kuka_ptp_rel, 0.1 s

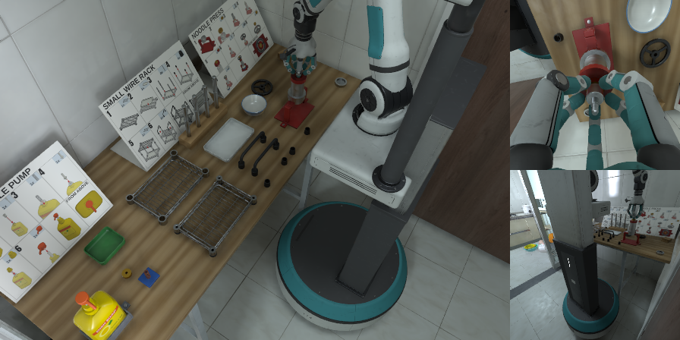R joints 27 17 127 0 35 39, 423 -185 993, 0 0 -100, 41 -91 0, 29, tips 0 -23 147, 22 -7 147, 13 18 146, -14 18 146, -22 -7 147. Torso joints 761. Base. Camera -117 936 2093, 32 -48 -82, -83 -56 1

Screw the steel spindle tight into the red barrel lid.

GRIP(25.5)
SET_thumb({thumb_x 0.0, thumb_y 4.0, thumb_z -1.0})
SET_index({index_x -3.0, index_y 1.0, index_z 0.2})
SET_middle({middle_x -0.9, middle_y -1.9, middle_z 0.0})
SET_ring({ring_x 1.6, ring_y -1.2, ring_z 0.2})
SET_little({little_x 3.0, little_y 1.1, little_z 0.8})
